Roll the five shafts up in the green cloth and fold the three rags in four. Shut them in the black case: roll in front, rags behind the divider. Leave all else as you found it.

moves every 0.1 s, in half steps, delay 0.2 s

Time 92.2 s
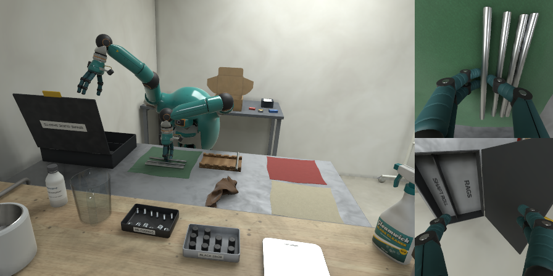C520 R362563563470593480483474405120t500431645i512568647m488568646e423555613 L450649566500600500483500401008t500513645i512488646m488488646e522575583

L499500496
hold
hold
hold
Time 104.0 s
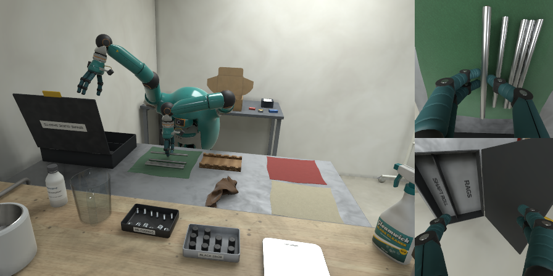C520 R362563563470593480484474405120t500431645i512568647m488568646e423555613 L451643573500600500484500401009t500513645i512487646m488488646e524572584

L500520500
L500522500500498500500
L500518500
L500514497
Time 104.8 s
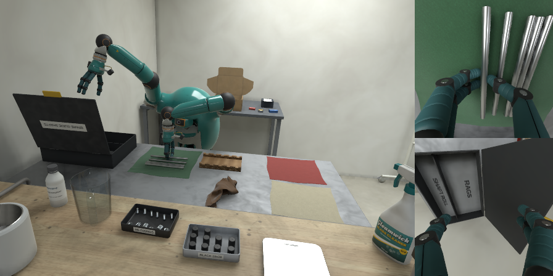C520 R362563563470593480484474405120t500431645i512568647m488568646e423555613 L451649572500600500484500401009t500513645i512487646m488488646e524575584

L498500491
L498500491
L498500491
L498498491
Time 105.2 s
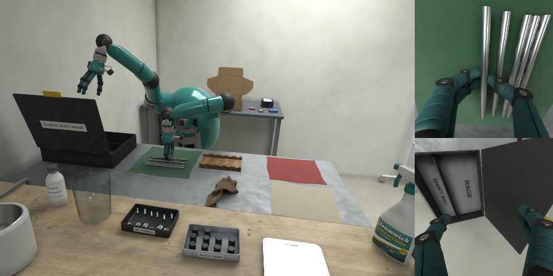C520 R362563563470593480484474405120t500431645i512568647m488568646e423555613 L451649570500600500484500401008t500513645i512487646m488488646e523575583

L498498491
L499500493
L501500494
hold
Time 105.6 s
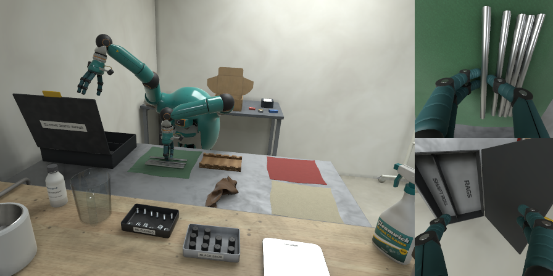C520 R362563563470593480483474405120t500431645i512568647m488568646e423555613 L450649568500600500484500401008t500513645i512487646m488488646e523576583

hold
hold
hold
L500500500t500497499i500502500m500502499
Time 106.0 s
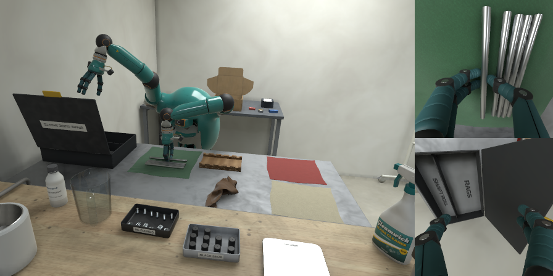C520 R362563563470593480484474405120t500431645i512568647m488568646e423555613 L450649568500600500484500401008t500513645i512487646m488488646e523576583

Lt500499500i500501500m500501500
Lt500501500i500499500m500499500
Lt500503500i500497500m500497500
hold
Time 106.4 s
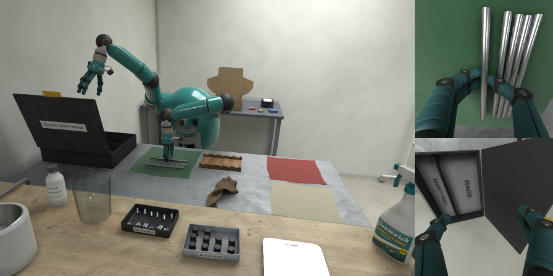C520 R362563563470593480484474405120t500431645i512568647m488568646e423555613 L450649568500600500484500401010t500514645i512487646m488488647e523576583

Li500499500m500497500
Lt500502500
hold
hold
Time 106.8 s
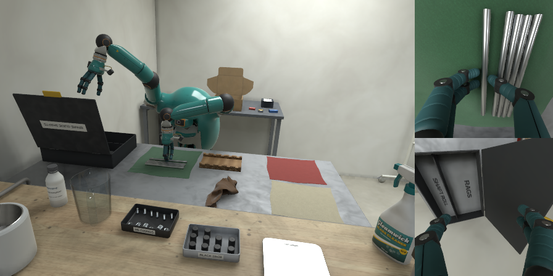C520 R362563563470593480484474405120t500431645i512568647m488568646e423555613 L450649568500600500484500401014t500516645i512485646m488485646e523576583

hold
Lt500501500
hold
hold
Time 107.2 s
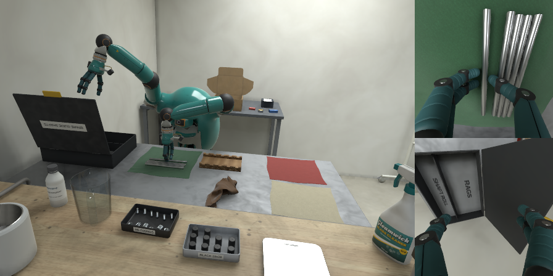C520 R362563563470593480484474405120t500431645i512568647m488568646e423555613 L450649568500600500484500401015t500517645i512485646m488484646e523576583

hold
L498498501490500503500e504484505
L500498503478500504500
L501496504471500505500
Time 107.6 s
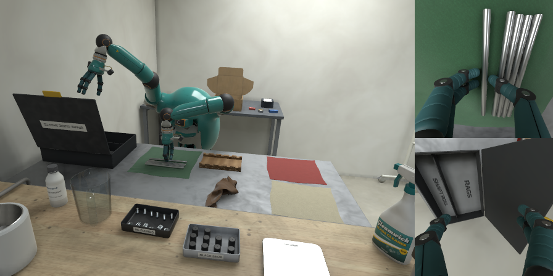C520 R362563563470593480484474405120t500431645i512568647m488568646e423555613 L450649568500600499484499401015t500517645i512485646m488484646e523575584

L502496506468500505500i500499500
L501494504465500504500
L499496506468502505500
L499498506475502504500
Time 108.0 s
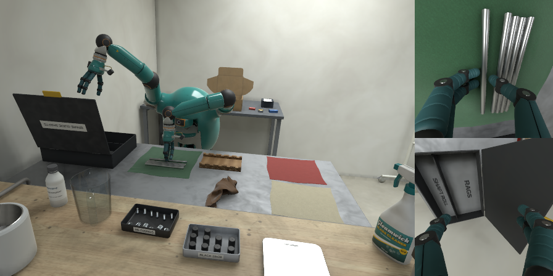C520 R362563563470593480484474405120t500431645i512568647m488568646e423555613 L451648568496597478485477404016t500517645i512485646m488484646e525569586

L500498503482500504500i500499500m500499500
hold
L500500497
L499500493
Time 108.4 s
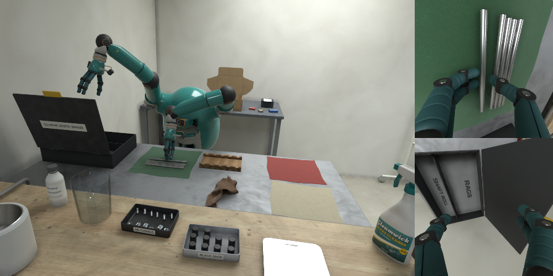C520 R362563563470593480483474405120t500431645i512568647m488568646e423555613 L450648569493592462485462409016t500517645i512484646m488484647e524566587

L498500491
L497500490
L499500488
L499500488
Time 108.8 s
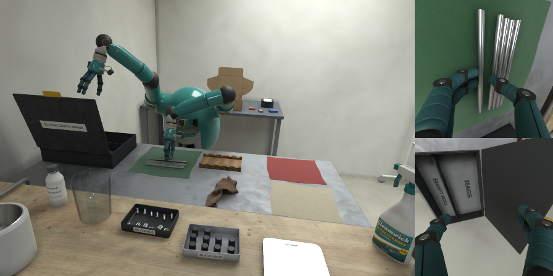C520 R362563563470593480483474405120t500431645i512568647m488568646e423555613 L450648567493592462485461409017t500517645i512483646m488483647e524567586

L499500488
L499502488
L498502491
hold
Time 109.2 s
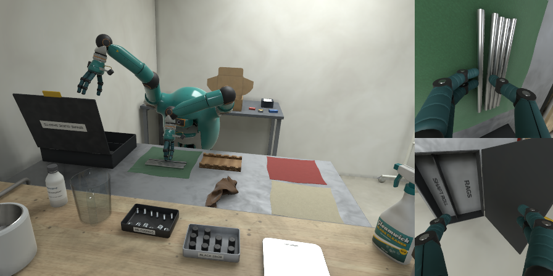C520 R362563563470593480483474405120t500431645i512568647m488568646e423555613 L450647565493592462485461409017t500517645i512483646m488483647e524567586

hold
hold
hold
L501488502t500508500i500493500m500493500
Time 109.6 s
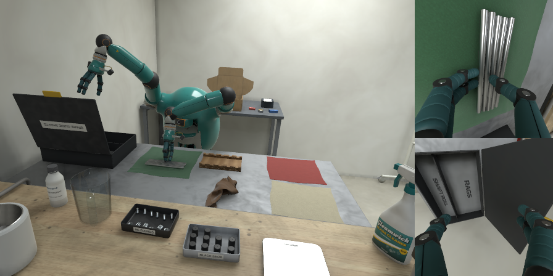C520 R362563563470593480484474405120t500431645i512568647m488568646e423555613 L450648564493592462485461409017t500517645i512483646m488483647e524568586

L501478502t500510500i500491500m500491500e503482508
L501472504
L501474504
L503476498
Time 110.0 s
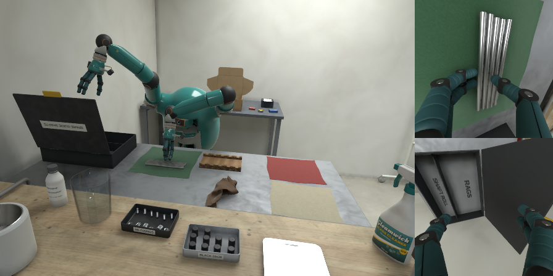C520 R362563563470593480484474405120t500431645i512568647m488568646e423555613 L450645564493592462485461409031t500525645i512477646m488477647e525565587

L507478487503500500500
L515478473507500499500
L523480462510500497500
L530482451513502497500
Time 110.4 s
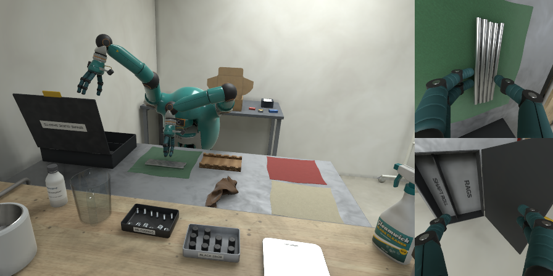C520 R362563563470593480483474405120t500431645i512568647m488568646e423555613 L451640563493593463485462409036t500527645i512475646m488474647e527564588

L534484443516502498500
L536488442518500496500
L533492441518500496500
L528498445518500496500
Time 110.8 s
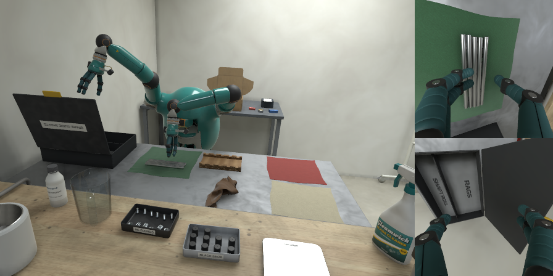C520 R362563563470593480484474405120t500431645i512568647m488568646e423555613 L457636552495596473484473405036t500527645i512474646m488474647e532567587

L527502446518500496500
L525506445520500497500
L524508443520500497500
L521510448518500496500
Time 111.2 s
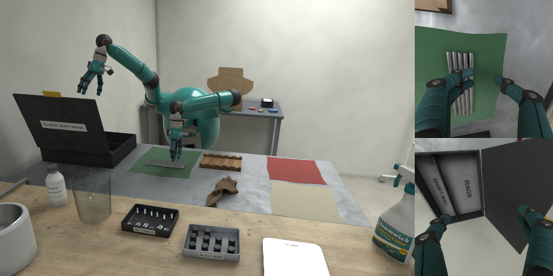C520 R362563563470593480484474405120t500431645i512568647m488568646e423555613 L464635540498599487483486402036t500527645i512474646m488474647e530572584

L518510458515500496500
L510506477509500498500
hold
hold
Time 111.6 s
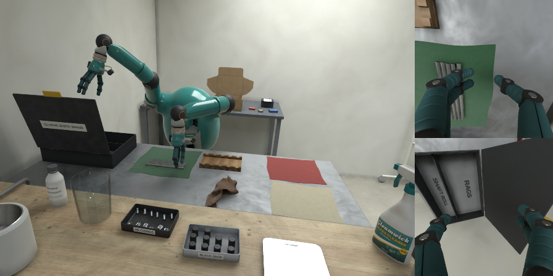C520 R362563563470593480483474405120t500431645i512568647m488568646e423555613 L468638531500600500483500401036t500527645i512474646m488474647e522578583

hold
hold
R497500502
R491502505502502503500
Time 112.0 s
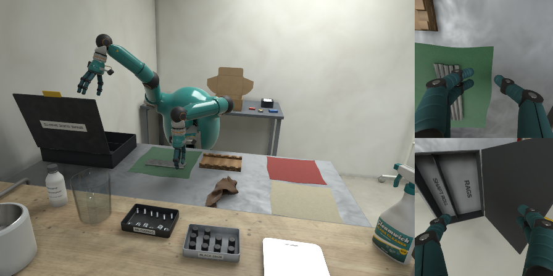C520 R362563563470593480484474405120t500431645i512568647m488568646e423555613 L468638530500600500483500401036t500527645i512474646m488474647e522578583

R483504511505504506500
R475506517510506510500
R467506523513510513500
R459506529515512516500
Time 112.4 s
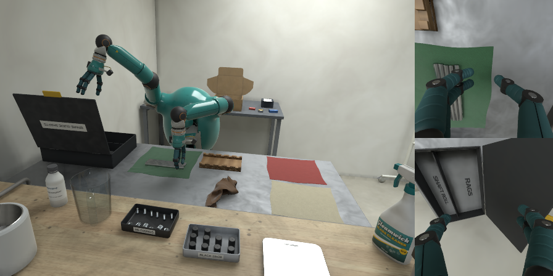C520 R360563565467593483482476405120t500431645i512568647m488568646e423557613 L468638530500600500483500401036t500527645i512474646m488474647e522578583

R456506537519514518500e485528481
R453502544524514522500e481536479
R450500549527516525500e481538479 L500500500
R452496555531520527500e478542479
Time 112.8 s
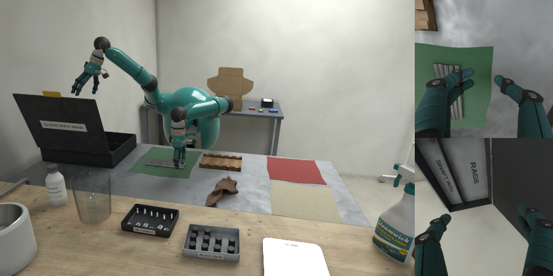C520 R351564572455589498476486404120t500431645i512568647m488568646e420562609 L468637530500600500483500401036t500527645i512474646m488474647e522578583

R457486562533522530500e478544479
R464482564538524529500e478550482
R473476567542526531500e474552480
R486468567544528534500e474562480
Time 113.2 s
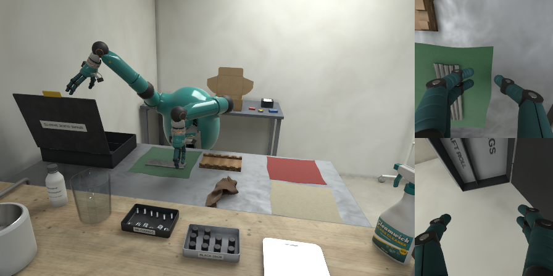C520 R342562584442578522465500406120t500431645i512568647m488568646e417569606 L468637530500600500483500401036t500527645i512474646m488474647e522578583

R501464560547528534500e474570483
R518454555548532536500e472568487
R536454546551536536500e467576490
R550454532551536539500e464578493
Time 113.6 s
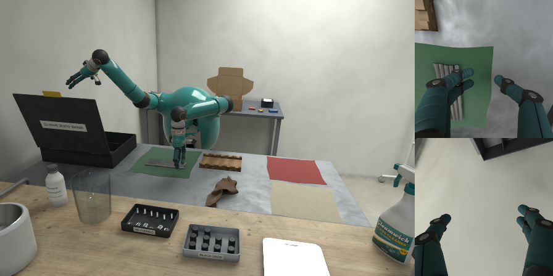C520 R339554600434546559442519421120t500431645i512568647m488568646e410585601 L468637530500600500483500401036t500527645i512474646m488474647e522578583

R555456515547536544500e458574498
R552454502543536555500e445570505
R547452486539532566500e432558510
R546452471540528573500e422548518
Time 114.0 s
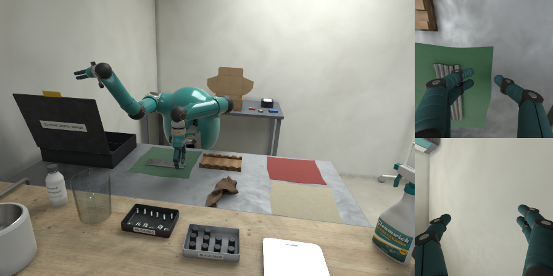C520 R350543606446501584418521447120t500431645i512568647m488568646e401601601 L468637530500600500483500401036t500527645i512474646m488474647e522578583

R550460456542524576500e419538523
R554478440548522577500e421538529
R570492427553524578500e423536532
R610498424553532583500e429524533
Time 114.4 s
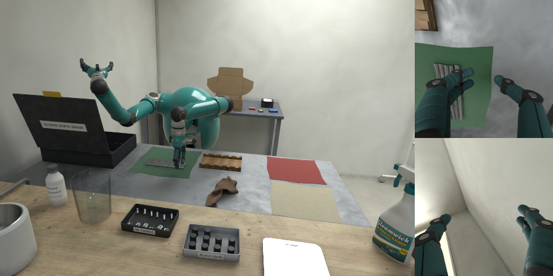C520 R362532599477453585407485466120t500431645i512568647m488568646e385610605 L468637530500600500483500401036t500527645i512474646m488474647e522578583

R652510424547544590500
R670538418541550595500
R660578413533552591500
R651606417517554586500
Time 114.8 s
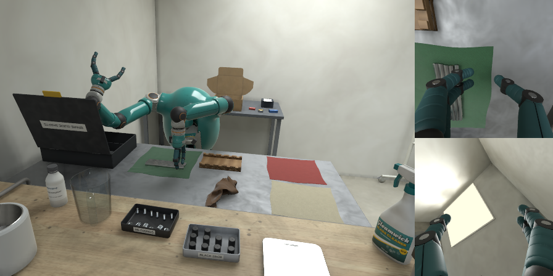C520 R390533581537428559423441476120t500431645i512568647m488568646e371612612 L468638530500600500483500401036t500527645i512474646m488474647e522578583

R654612443483548579500
R653604474450534572500e508446491
R639604490432520569500e517434486
R608608492428510567500e517432489
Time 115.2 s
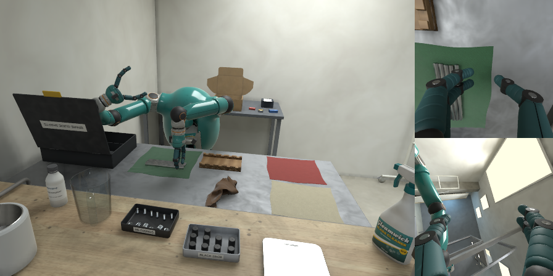C520 R424557565588466534465407497120t500431645i512568647m488568646e368606613 L468637530500600500483500401036t500527645i512474646m488474647e522578583

R574610490428500564500e520438490
R545606485428492564500e519436495
R519598482434486562500e521436494
R494588479440482560500e517442499
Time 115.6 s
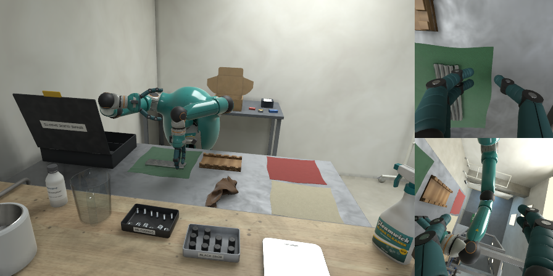C520 R443580563593520532506409541120t500431645i512568647m488568646e371597611 L468638530500600500483500401036t500527645i512474646m488474647e522578583

R474576477446480558500e516448498
R459564474452478555500e514454502
R451552473458476553500e514456505
R446534473464476551500e515452506
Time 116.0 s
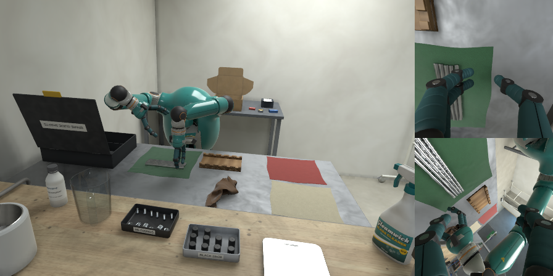C520 R441602558565574520532450580120t500431645i512568647m488568646e376583610 L468638530500600500483500401036t500527645i512474646m488474647e522578583

R440526476470478549500e511462507
R442514477475480543500e509466505
R444510480481480538500e509470505
R450504485486484534500
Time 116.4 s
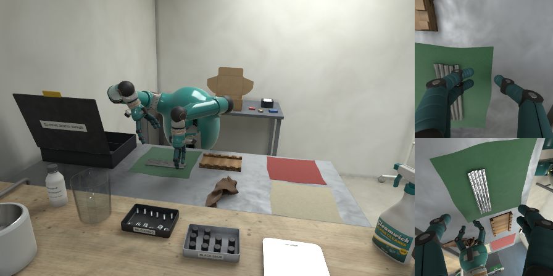C520 R428610552531595507529483594120t500431645i512568647m488568646e378574612 L468637530500600500483500401036t500527645i512474646m488474647e522578583

R460498491489488529500
R466496496494490522500
R473496498498494517500
R482496499499496511500e505484503
